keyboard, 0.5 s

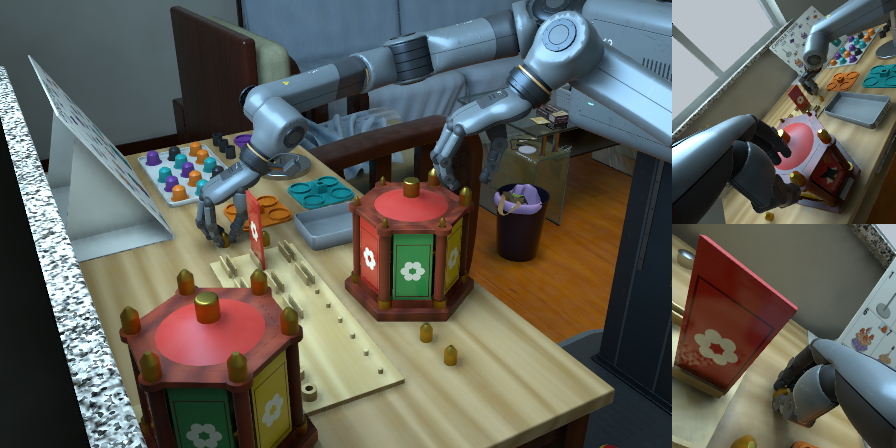R -213 607 1079, -8 100 -3, -95 -8 -31, 6, tips 17 35 123, 24 57 125, 6 59 124, -13 51 121. L 178 427 928, -7 100 -1, 100 7 5, 36, tips 16 -21 124, 26 -73 125, 6 -73 125, -15 -73 121. Base. Camera 627, -1 48 88, 100 3 0

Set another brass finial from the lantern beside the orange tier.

R> r3 z3 thumb -7 -36 17 index 2 27 12 middle 0 14 6 ring 1 1 0 L> f26 x16 thumb 0 -7 0 index -1 11 0 middle 0 10 0 ring 1 9 0
